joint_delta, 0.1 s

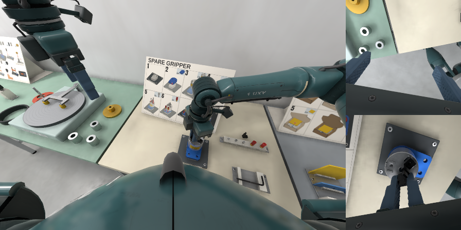R joints 94 32 -100 122 -91 82 -16, 343 -80 961, 0 0 -100, -96 -27 0, 13. L joints 123 56 -93 113 -64 106 19, 370 239 1174, 0 2 -100, -65 -76 -1, 110. Torso joints 420. Base. Head 0 48. Camera 108 0 1346, 67 0 -74, 0 -100 0

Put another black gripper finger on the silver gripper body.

R496500496500493497501487 B500500500 E500500
